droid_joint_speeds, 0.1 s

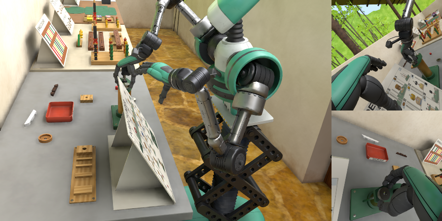R joints 144 20 -125 113 91 -76 118, 476 -62 1012, 0 2 -100, 83 -55 -1, 36, tips 15 21 124, 24 72 125, 6 72 125, -10 40 66, -22 39 60. L joints 30 27 25 129 92 -94 -20, 410 206 1118, 31 -52 -80, -41 69 -60, 96, tips 15 12 123, 21 -106 124, 4 -106 125, -13 -107 122, -28 -104 102. Torso joints 230. Base. Camera 584 1169 1536, -20 -86 -46, -98 19 7

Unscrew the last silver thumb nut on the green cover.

[-0.01, -0.06, 0.02, -0.04, 0.07, -0.12, 0.15, 0.62, 0.000, 0.000, 0.000, 0.000, 0.000, 0.000, 0.000, 0.000, 0.000, 0.000, 0.000, 0.000, 0.000, 0.000, 0.000, 0.00, 0.00, 0.00, 0.01, 0.00, 0.00, 0.01, 0.00, 0.000, 0.000, 0.000, 0.000, 0.000, 0.000, 0.000, 0.000, 0.000, 0.000, 0.000, 0.000, 0.000, 0.000, 0.000, 0.000, 0.000, 0.000, 0.00]
